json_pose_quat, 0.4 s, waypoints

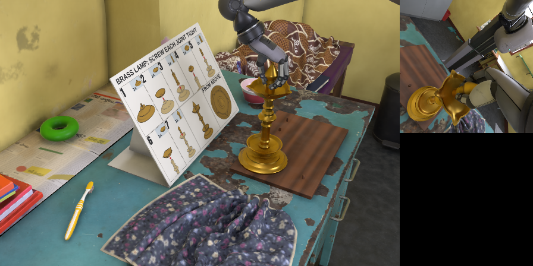R 488 -310 243, 0 0 -100, -89 46 0, 13, tips 14 26 104, 18 51 105, 3 52 105, -11 46 102. Base. Camera 749 629 734, -8 -83 -55, -100 9 1
{"arm": {"position": [0.488, -0.310, 0.243], "rotation": [0.001, 0.522, -0.853, 0.001], "gripper": 0.013, "thumb": [0.014, 0.026, 0.104], "index": [0.018, 0.051, 0.105], "middle": [0.003, 0.052, 0.105], "ring": [-0.011, 0.046, 0.102]}, "base": [0.000, 0.000, 0.000]}

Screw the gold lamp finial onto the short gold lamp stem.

{"arm": {"position": [0.488, -0.308, 0.242], "rotation": [0.000, 0.020, -1.000, -0.001], "gripper": 0.000, "thumb": [0.014, 0.043, 0.098], "index": [0.017, 0.041, 0.101], "middle": [0.003, 0.045, 0.103], "ring": [-0.011, 0.045, 0.102]}}
